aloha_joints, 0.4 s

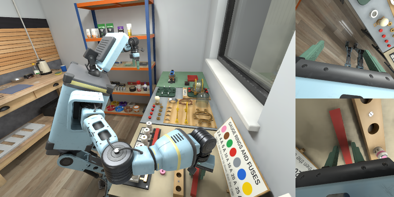R joints 100 81 -72 82 -92 88 -43, 454 -604 874, 0 0 -100, -69 72 0, 35. L joints 160 47 -103 93 -61 106 -133, 479 282 1157, 0 0 -100, 0 -100 0, 110. Torso joints 377. Base. Camera 147 -876 1461, 30 83 -47, 93 -37 -6
[2.794, 0.825, -1.790, 1.625, -1.070, 1.854, -2.321, 1.00, 1.746, 1.420, -1.260, 1.433, -1.613, 1.544, -0.756, 0.32, 0.377, 0.000, 0.000, 0.000]

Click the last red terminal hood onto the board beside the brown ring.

[2.794, 0.825, -1.790, 1.625, -1.070, 1.854, -2.321, 1.00, 1.735, 1.420, -1.263, 1.432, -1.613, 1.529, -0.756, 0.32, 0.377, 0.000, 0.000, 0.000]
